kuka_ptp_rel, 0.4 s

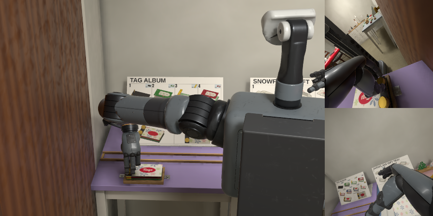R joints 17 45 8 127 -111 69 -113, 489 -92 1213, 12 86 -50, 99 -15 -1, 96, tips 17 -13 122, 29 106 123, 6 107 125, -18 107 121. L joints 36 78 -63 54 -75 98 5, 389 537 854, 1 2 -100, 90 44 2, 19, tips 17 -30 123, 25 -66 124, 6 -66 124, -13 -40 66. Torso joints 702. Base. Camera -1015 39 1787, 88 23 -42, 25 -97 -1

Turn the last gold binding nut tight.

R: PTP_REL {A1 0.05, A2 0.01, A3 -0.04, A4 0.01, A5 -0.04, A6 0.02, A7 0.05}
L: PTP_REL {A1 4.42, A2 3.86, A3 -4.83, A4 16.01, A5 -19.59, A6 -3.31, A7 -23.84}
L: GRIP(2.3)
L: SET_thumb({thumb_x 0.1, thumb_y -2.5, thumb_z -0.8})
L: SET_index({index_x 0.1, index_y 2.8, index_z -0.9})
L: SET_middle({middle_x 0.0, middle_y 2.6, middle_z -0.3})
L: SET_ring({ring_x 0.0, ring_y -0.1, ring_z -2.5})
